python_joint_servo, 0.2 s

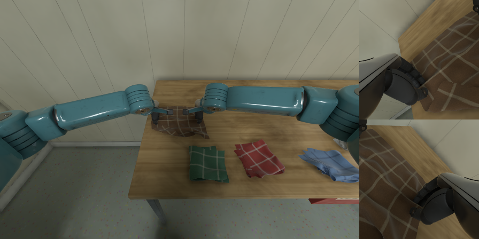R joints 104 27 -99 96 -129 69 -102, 622 -86 814, 1 0 -100, 100 3 0, 10, tips 16 37 123, 21 61 124, 4 64 124. L joints 91 29 -83 99 42 -81 74, 615 105 814, 1 0 -100, -100 -5 -1, 10, tips 16 -38 122, 21 -61 124, 4 -64 124. Torso joints 172. Base. Head 0 45. Camera 211 0 1226, 71 0 -71, 0 -100 0
right.servo_j([1.809, 0.464, -1.736, 1.672, -2.255, 1.202, -1.782])
right.gripper.move(0.010)
right.move_thumb(0.016, 0.037, 0.123)
right.move_index(0.021, 0.061, 0.124)
right.move_middle(0.004, 0.064, 0.124)
left.servo_j([1.587, 0.513, -1.450, 1.729, 0.734, -1.405, 1.298])
left.gripper.move(0.010)
left.move_thumb(0.016, -0.038, 0.122)
left.move_index(0.021, -0.061, 0.124)
left.move_middle(0.004, -0.064, 0.124)
torso.move(0.172)
base.move(0.000, 0.000, 0.000)
head.move(0.000, 0.784)

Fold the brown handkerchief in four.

right.servo_j([1.809, 0.468, -1.737, 1.685, -2.256, 1.207, -1.776])
right.gripper.move(0.000)
right.move_thumb(0.019, 0.066, 0.109)
right.move_index(0.020, 0.042, 0.116)
right.move_middle(0.004, 0.054, 0.120)
left.servo_j([1.583, 0.516, -1.451, 1.740, 0.733, -1.411, 1.304])
left.gripper.move(0.000)
left.move_thumb(0.020, -0.066, 0.109)
left.move_index(0.020, -0.043, 0.116)
left.move_middle(0.005, -0.054, 0.120)
